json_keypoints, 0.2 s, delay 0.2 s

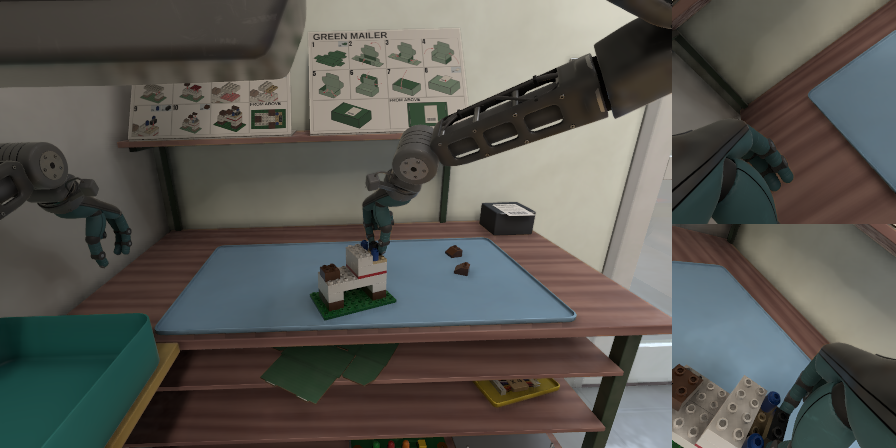R 380 -287 124, 1 0 -100, 95 31 1, 14, tips 15 27 124, 15 67 125, 7 45 63, -10 43 56. L 387 246 127, 0 0 -100, -100 5 0, 43, tips 15 -18 124, 24 -76 125, 7 -76 125, -10 -40 66. Base. Camera -257 -168 399, 94 -5 -34, -7 -100 -3
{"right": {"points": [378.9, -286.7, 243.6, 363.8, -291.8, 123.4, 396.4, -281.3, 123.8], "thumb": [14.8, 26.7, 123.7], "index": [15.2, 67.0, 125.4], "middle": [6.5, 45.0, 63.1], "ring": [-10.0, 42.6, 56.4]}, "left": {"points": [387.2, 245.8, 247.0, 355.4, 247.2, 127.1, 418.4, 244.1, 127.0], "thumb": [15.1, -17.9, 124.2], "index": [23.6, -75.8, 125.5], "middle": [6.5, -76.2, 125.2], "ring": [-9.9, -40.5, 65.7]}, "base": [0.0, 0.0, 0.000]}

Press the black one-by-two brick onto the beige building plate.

{"right": {"points": [381.5, -287.4, 252.9, 359.0, -294.5, 132.9, 403.7, -280.1, 132.9], "thumb": [14.9, 16.3, 124.1], "index": [15.0, 77.4, 125.6], "middle": [6.5, 44.0, 66.1], "ring": [-10.0, 41.6, 58.4]}, "left": {"points": [386.2, 246.5, 247.1, 354.4, 247.9, 127.2, 417.2, 244.8, 127.0], "thumb": [15.0, -18.1, 124.2], "index": [22.8, -75.9, 125.4], "ring": [-9.9, -40.4, 65.8]}, "base": [-0.2, 0.0, 0.000]}
